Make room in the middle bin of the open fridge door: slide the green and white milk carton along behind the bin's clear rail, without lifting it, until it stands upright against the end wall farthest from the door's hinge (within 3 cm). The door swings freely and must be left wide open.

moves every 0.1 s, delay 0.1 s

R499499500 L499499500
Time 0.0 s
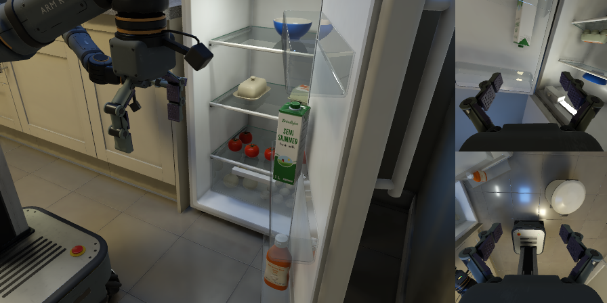C530 R473559369500600500452500412106e399529386 L474580485599516498498523597106e369544546

L502499499497500501500
L507500498493500502500
L514500496486499503500
L522502495479498505500
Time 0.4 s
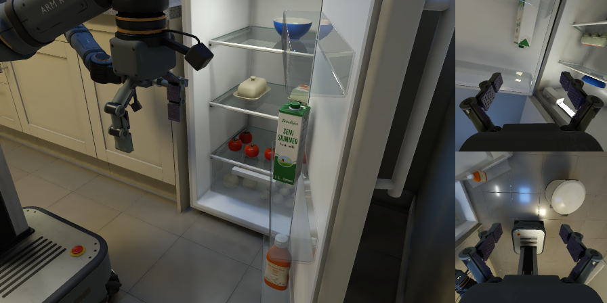C530 R473559369500600500452500412106e399529386 L476580485598518497497530595106e373544547

L529502494470497508500
L535503493463496511500
L539504493458494513500
L540504494456492515500
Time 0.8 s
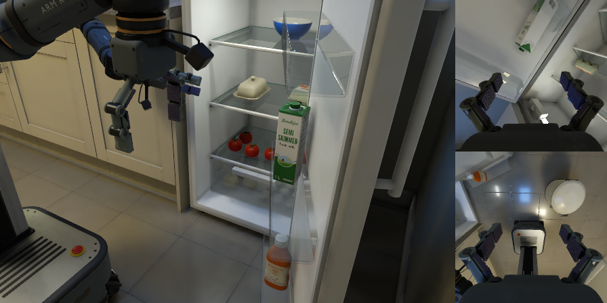C530 R474559369500600500452500412106e399529386 L488582482596527492487565575106e388541550

L539504494455491516500
L537504495455489517500
L535504497456488518500
L534504497457486519500
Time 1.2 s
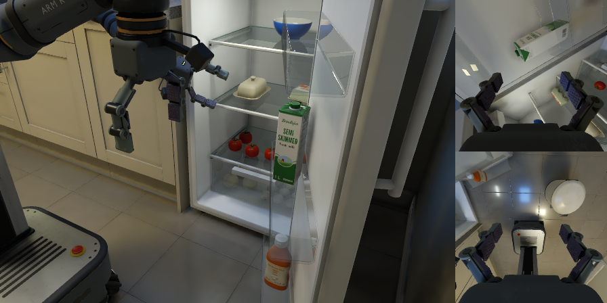C530 R474559369500600500452500412106e399529387 L502584481590540486465589529106e401537549

L532504498457485519500
L532504498458483520500
L531504499459482521500
L531503498460481522500
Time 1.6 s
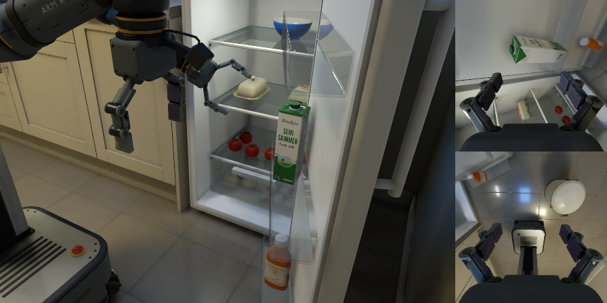C530 R474559369500600500452500412106e399529387 L514586480583552480444579475106e407539546

L530504498461480522500
L530504497462479522500
L528504497466479522500
L526503497470480521500
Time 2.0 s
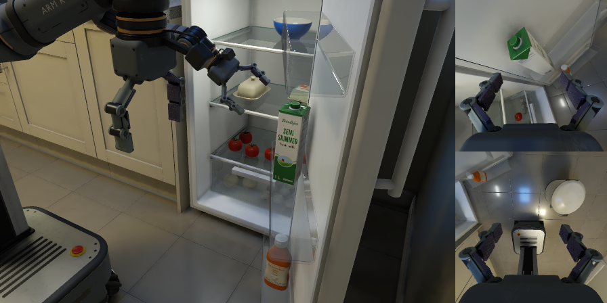C530 R474559369500600500452500412106e399529387 L525588480573563473440540431106e413546537

L523503497475482518500
L519502497479484515500
L514502497485488512500
L510501498489491509500
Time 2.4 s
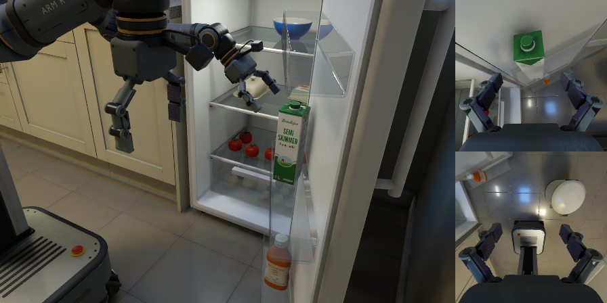C530 R474559369500600500452500412106e399529387 L533589479566569468451507413106e420550528

L506500499494494505500
hold
hold
L499498500500500500500
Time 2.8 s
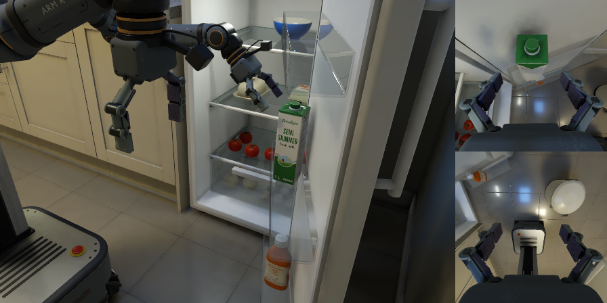C530 R474559369500600500452500412106e399529387 L535589479564570468455500411106e422551526

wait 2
R498499499
hold
L498498500
L497497500
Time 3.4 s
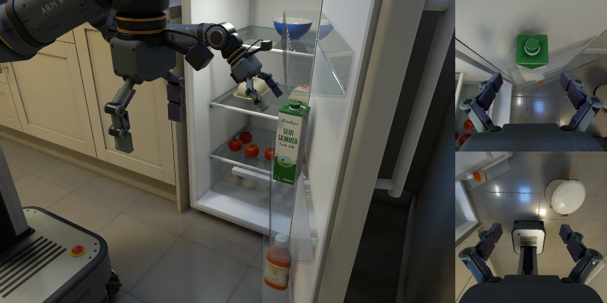C530 R473559369500600500452500412106e399529387 L535589479564570468455500411106e422551526

hold
L498497500
hold
hold
L501501499
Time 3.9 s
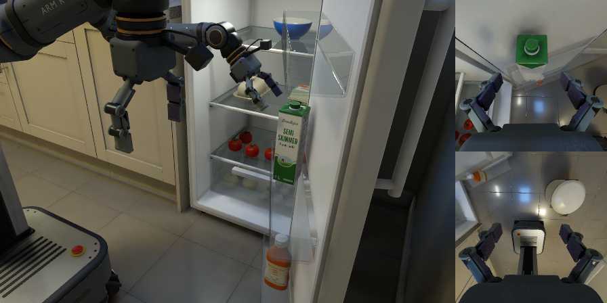C530 R473559369500600500452500412106e399529387 L534589479564570468455500411106e421551526

L504505497
L508511495500501500500
L512516492
L515522491500502500500
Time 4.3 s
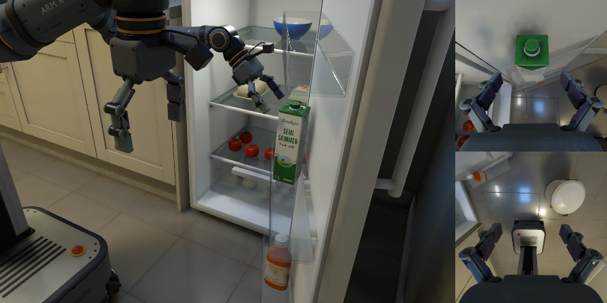C530 R473559369500600500452500412106e399529387 L537592478563570467454500411106e423553521

L517525489500502499500
L517526489500502499500
L517524489
L515520490
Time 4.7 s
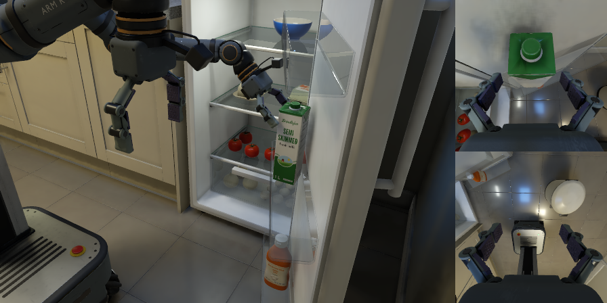C530 R473559369500600500452500412106e398529387 L544602474563570465452500412106e428555510

L512515491500500500460
L509510493500499500460
L506506495500499500460
L503503497500499499460
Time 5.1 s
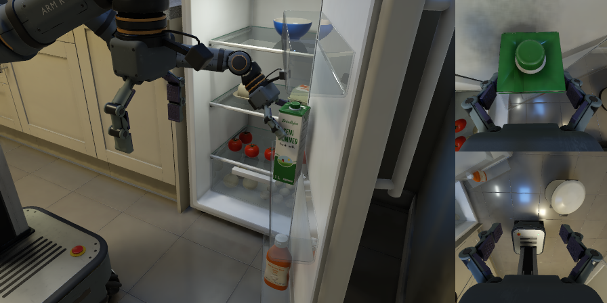C530 R473559369500600500452500412106e398530387 L548607471562570465452499412095e432554503

L501500499501500499460
L499499500501500499460
L499498500500500500460
L499498500500500500490
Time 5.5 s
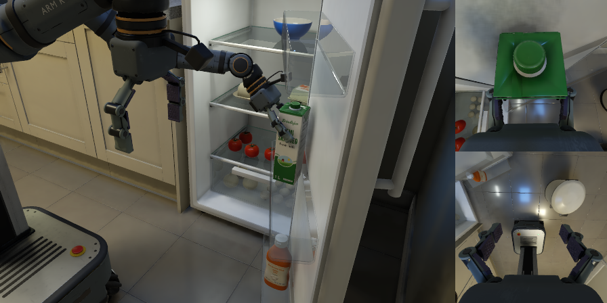C530 R473559369500600500452500412106e398529387 L548607471563570465452500412067e432554502

L499498500500500500490
L499498500500500500490
hold
hold
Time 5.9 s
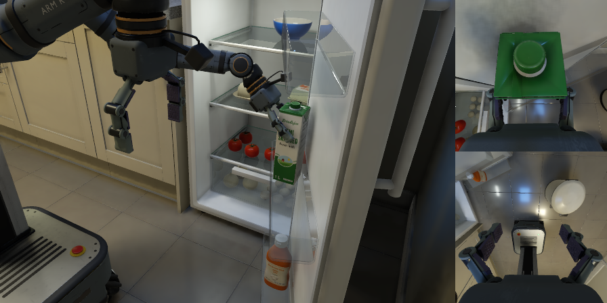C530 R473559369500600500452500412106e398529387 L548607471563570465452500412066e433554502

hold
L498498494
L497498488
L496498478
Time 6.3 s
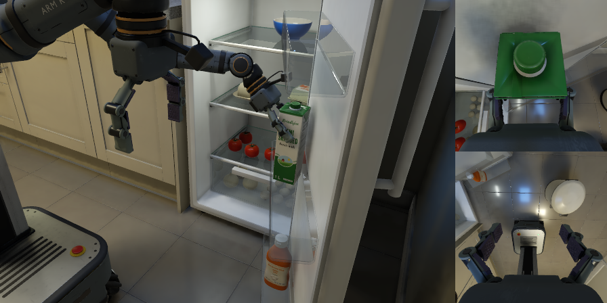C530 R474559369500600500452500412106e399529387 L548607470563570466452501412066e432554502

L494499468499499500500
L493499459499498500500
L491499452499498500500
L491499448499498500500
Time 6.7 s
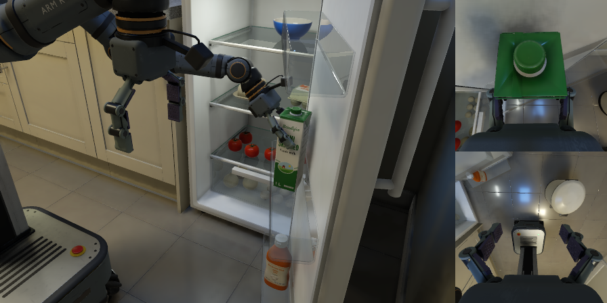C530 R473559369500600500452500412106e398529387 L547607458564570468454501411066e431557495

L490499447499497500500
L490499446498497501500
L490499446498497501500
L491499446
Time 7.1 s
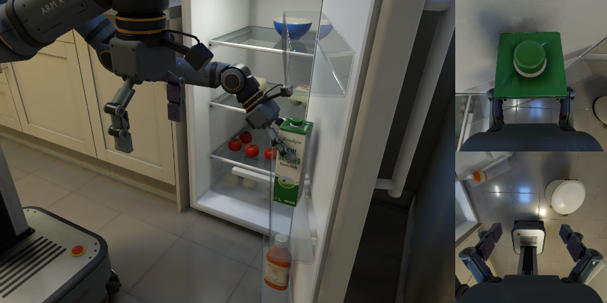C530 R473559369500600500452500412106e398529387 L544607441565570470457501410066e430558483

L490499446499498500500
L490499446
L490499446
L490499448498500501500
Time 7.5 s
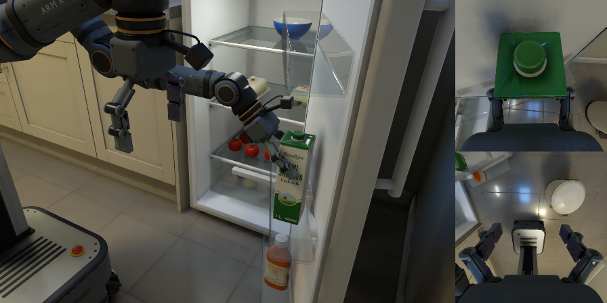C530 R473559369500600500452500412106e399529387 L542607423566570472459502409066e430556471

L490499450
L491499455
L491499459
L492499466
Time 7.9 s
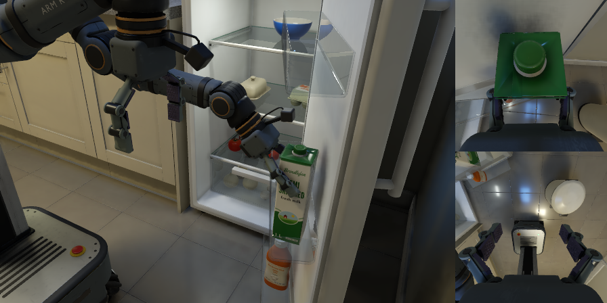C530 R473559369500600500452500412106e399529387 L540607407566570472460501409066e431551461

L493499472
L494499479
L495499486
L496499491
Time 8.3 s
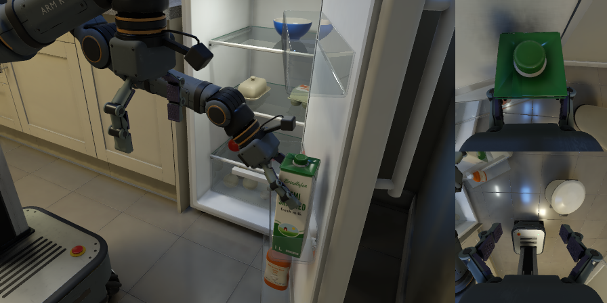C530 R473559369500600500452500412106e398529387 L538607399566570471460501409066e433546456

hold
hold
hold
L497499500499500500540
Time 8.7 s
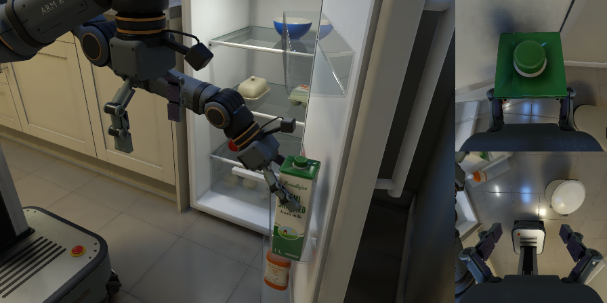C530 R473559369500600500452500412106e398529387 L538607398566570471459501409066e433545455

hold
hold
hold
L498498501500500500500
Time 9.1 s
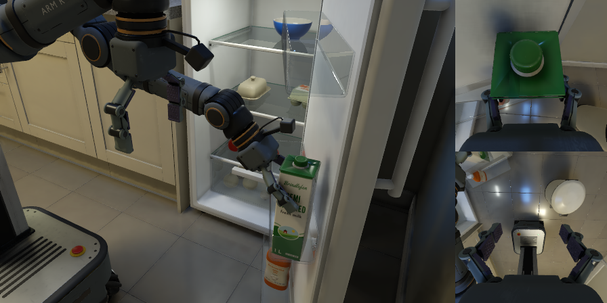C530 R473559369500600500452500412106e398529387 L538608398566570471459500409088e433546455

hold
L499498501
hold
L498497501
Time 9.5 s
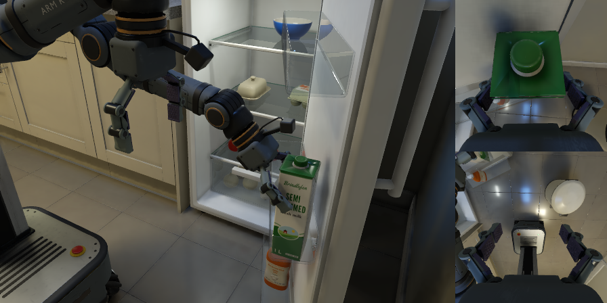C530 R473559369500600500452500412106e398529387 L538608398566570471459500409106e433545455

L497496501
L495495502
L493493502
L491492504
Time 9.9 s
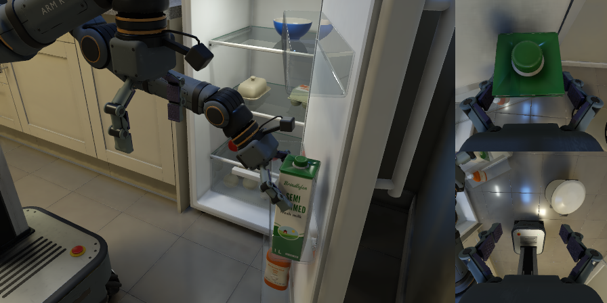C530 R473559369500600500452500412106e398529387 L537607398565570471459500409106e431548456

L488487505
L484483507
L478479509
L474476511
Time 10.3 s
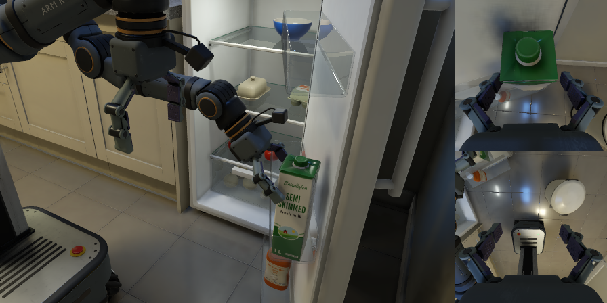C530 R473559369500600500452500412106e399529387 L532602401566570471459500409106e425556459

L470473512
L469472513
L468473513
L469475513
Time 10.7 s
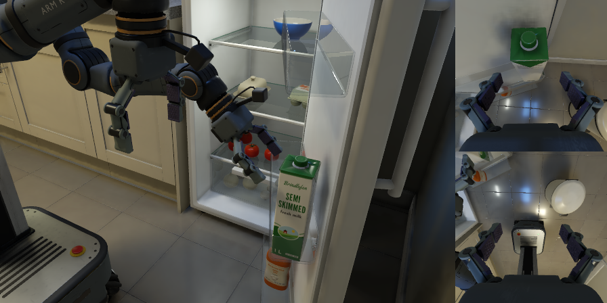C530 R473559369500600500452500412106e399529387 L522593405566569471459500409106e414564462

L472479512
L476482510
L481487507
L486490505
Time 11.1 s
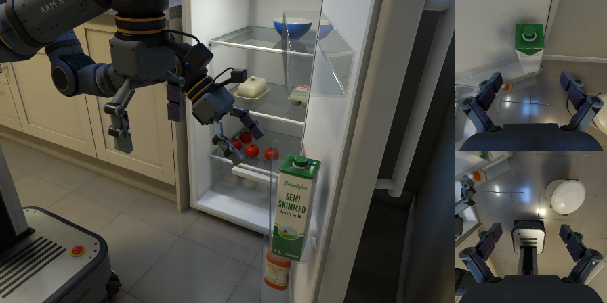C530 R473559369500600500452500412106e399529387 L513586409566569471459500409106e407568464

L492494503
hold
hold
hold
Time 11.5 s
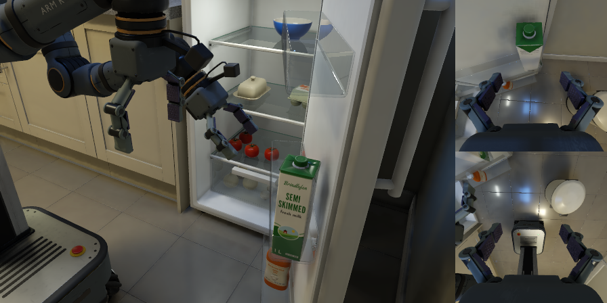C530 R473559369500600500452500412106e399529387 L511585410566570471459500409106e406568464

hold
hold
hold
hold
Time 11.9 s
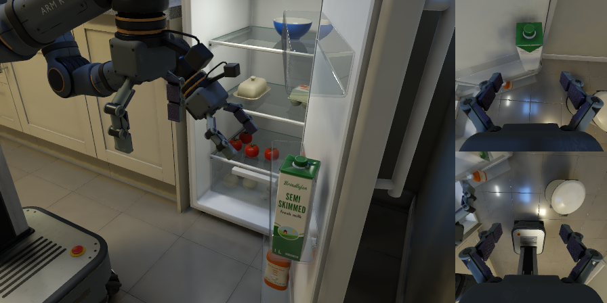C530 R473559369500600500452500412106e399529387 L511585410566570471459500409106e406568464

hold
hold
hold
hold
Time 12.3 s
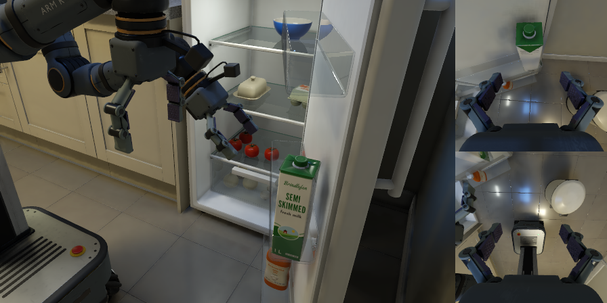C530 R473559369500600500452500412106e399529387 L511585410566570471459500409106e406568464

done
